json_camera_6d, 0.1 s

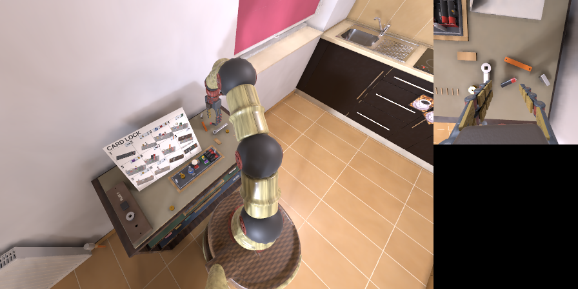R -20 -173 1083, 1 54 84, -73 -57 37, 66. Base. Camera 905, 0 -54 -84
{"arm": {"position": [-0.020, -0.173, 1.083], "rotation": [-0.680, 0.618, -0.395, -0.733, -0.568, 0.373], "gripper": 0.066}, "base": [0.000, 0.000, 0.000]}

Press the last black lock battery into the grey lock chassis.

{"arm": {"position": [-0.021, -0.175, 1.095], "rotation": [-0.537, 0.711, -0.453, -0.843, -0.454, 0.287], "gripper": 0.066}, "base": [0.000, 0.000, 0.000]}
